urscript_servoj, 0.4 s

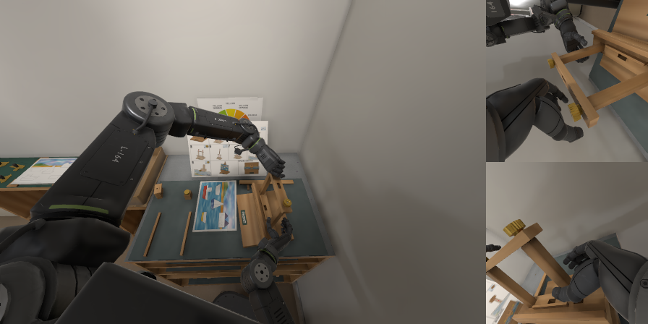R joints -17 0 -45 107 100 64 -13, 405 -22 154, 91 33 -24, 28 -94 -20, 44, tips 12 11 104, 18 68 105, 3 67 105, -10 68 102, -23 70 92. L joints 97 23 -127 72 -3 51 13, 558 7 259, 41 -62 -67, 86 51 5, 34, tips 13 -7 104, 12 -71 105, 5 -37 63, -8 -33 56, -18 -33 50. Torso joints 851. Base. Head 17 46. Camera 130 24 722, 66 20 -72, 29 -96 0
servoj([-0.2991, -0.0024, -0.7769, 1.8605, 1.7537, 1.1165, -0.2319]) # right
rq_move(116) # right
set_thumb([0.012, 0.011, 0.104]) # right
set_index([0.018, 0.068, 0.105]) # right
set_middle([0.003, 0.067, 0.105]) # right
set_ring([-0.010, 0.068, 0.102]) # right
set_little([-0.023, 0.070, 0.092]) # right
servoj([1.6965, 0.4031, -2.2206, 1.2641, -0.0545, 0.8914, 0.2218]) # left
rq_move(148) # left
set_thumb([0.013, -0.007, 0.104]) # left
set_index([0.012, -0.071, 0.105]) # left
set_middle([0.005, -0.037, 0.063]) # left
set_ring([-0.008, -0.033, 0.056]) # left
set_little([-0.018, -0.033, 0.050]) # left
set_torso([0.851])
set_base([0.000, 0.000, 0.0000])
set_head([0.2903, 0.8067])

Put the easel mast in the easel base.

servoj([-0.3742, 0.0429, -0.7985, 1.9455, 1.7243, 1.1311, -0.2285]) # right
set_thumb([0.012, 0.010, 0.104]) # right
set_ring([-0.010, 0.068, 0.103]) # right
set_little([-0.023, 0.070, 0.091]) # right
servoj([1.7407, 0.4082, -2.2188, 1.2917, -0.0538, 0.8934, 0.2560]) # left
rq_move(147) # left
set_thumb([0.013, -0.008, 0.104]) # left
set_index([0.012, -0.070, 0.105]) # left
set_little([-0.017, -0.033, 0.050]) # left
